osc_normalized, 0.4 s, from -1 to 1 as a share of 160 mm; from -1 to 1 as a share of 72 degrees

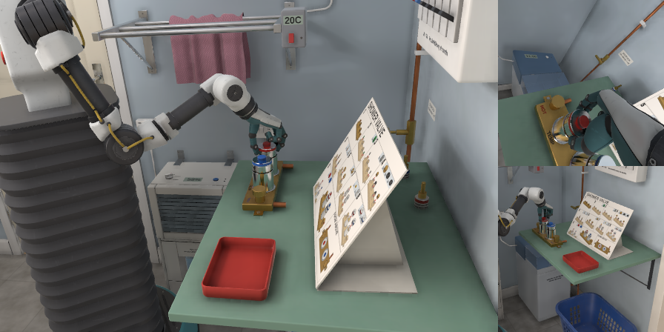R 515 -263 102, 0 0 -100, 100 0 0, 48, tips 15 15 124, 24 77 126, 6 77 125, -10 40 66, -22 39 59. Base. Camera 28 -1309 592, 34 84 -43, 91 -41 -7

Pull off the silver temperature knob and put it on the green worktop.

[0.012, -0.006, 0.118, 0.001, 0.000, -0.007, 0.39, 0.007, 0.131, -0.032, -0.001, -0.074, -0.013, -0.002, -0.075, -0.019, 0.000, 0.003, -0.029, 0.006, 0.000, -0.022, 0.000, 0.000, 0.000]
